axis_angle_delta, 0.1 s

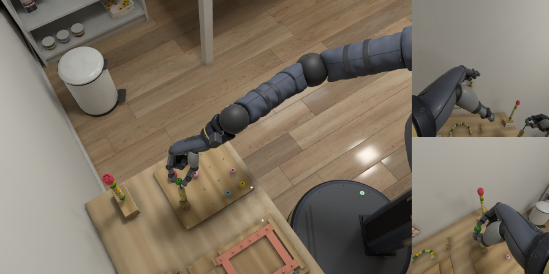R 698 21 229, 20 66 -72, 96 -29 0, 7, tips 16 30 124, 16 60 126, 7 44 68, -10 41 61, -21 40 55. L 479 311 411, 75 -54 -38, -66 -62 -42, 96, tips 15 12 123, 21 -106 124, 4 -106 125, -13 -107 122, -28 -104 102. Base. Camera 595 351 1154, 3 -44 -90, -100 -2 -3

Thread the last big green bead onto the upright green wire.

right position: 0.0 0.0 -1.2; gripper: 0.0; thumb: 0.1 0.5 -0.1; index: 0.1 -0.5 -0.1; middle: 0.0 0.0 0.0; ring: 0.0 0.0 0.0; little: 0.0 0.0 0.0
left position: 0.0 0.0 0.0
base: 0.0 0.0 0.0
